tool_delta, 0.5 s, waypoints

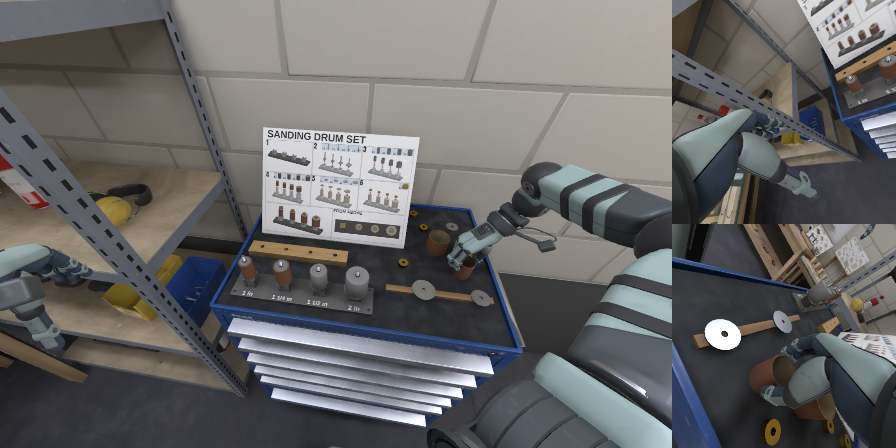R 324 510 397, 0 100 -1, -98 0 -19, 37, tips 13 14 104, 20 63 105, 6 64 105, -8 34 53. L -319 275 156, 0 100 1, 39 1 -92, 81, tips 13 10 103, 18 -89 104, 3 -89 105, -11 -90 102. Base. Camera 548, 0 68 73, 100 0 0

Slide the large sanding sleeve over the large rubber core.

R499523471500500500485t501511498i499493499m500494498r500500497 L499500500499499500500 B500500500
